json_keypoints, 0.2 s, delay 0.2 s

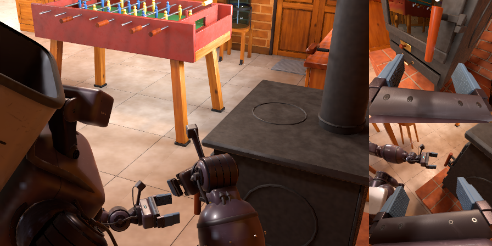R 530 -5 646, 0 83 -56, 96 17 24, 94. L 573 305 330, 100 -5 4, -5 -100 -2, 94. Camera 216 -876 1236, 29 85 -44, 95 -32 1
{"right": {"points": [530.2, -104.7, 713.0, 475.2, -14.5, 632.4, 584.3, 4.3, 659.7]}, "left": {"points": [453.3, 311.4, 324.7, 570.3, 248.7, 328.6, 575.8, 362.2, 331.0]}}

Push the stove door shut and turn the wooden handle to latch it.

{"done": true}
